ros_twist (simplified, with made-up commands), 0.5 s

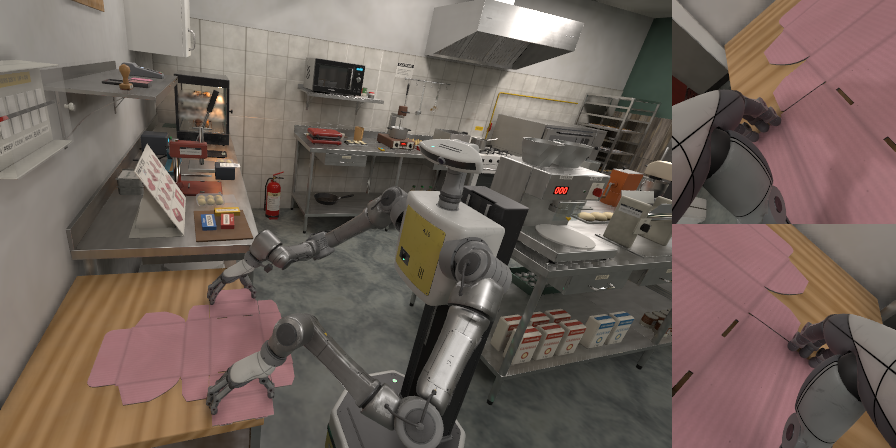R 658 -213 11, -2 0 -100, 100 0 -2, 104, tips 8 -16 129, 24 123 129, 5 125 129, -11 119 128. L 657 191 10, -2 0 -100, -100 1 2, 104, tips 9 13 130, 26 -124 129, 7 -126 128, -11 -121 127. Base. Camera 731 831 785, -33 -85 -40, -94 31 13

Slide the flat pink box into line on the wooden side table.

right_twist: {linear: {x: -0.001, y: -0.003, z: 0.018}, angular: {x: 0.00, y: 0.00, z: 0.00}}
right_gripper: {position: 0.104}
right_thumb: {thumb_x: 0.000, thumb_y: -0.012, thumb_z: -0.004}
right_index: {index_x: -0.001, index_y: 0.009, index_z: -0.006}
right_middle: {middle_x: 0.000, middle_y: 0.009, middle_z: -0.006}
right_ring: {ring_x: 0.000, ring_y: 0.012, ring_z: -0.008}
left_twist: {linear: {x: -0.001, y: 0.005, z: 0.015}, angular: {x: 0.00, y: 0.00, z: 0.00}}
left_gripper: {position: 0.104}
left_thumb: {thumb_x: 0.000, thumb_y: 0.013, thumb_z: -0.004}
left_index: {index_x: 0.000, index_y: -0.004, index_z: -0.002}
left_middle: {middle_x: -0.001, middle_y: -0.002, middle_z: -0.001}
left_ring: {ring_x: 0.000, ring_y: 0.000, ring_z: 0.000}
cmd_vel: {linear: {x: 0.000, y: 0.000}, angular: {z: 0.000}}
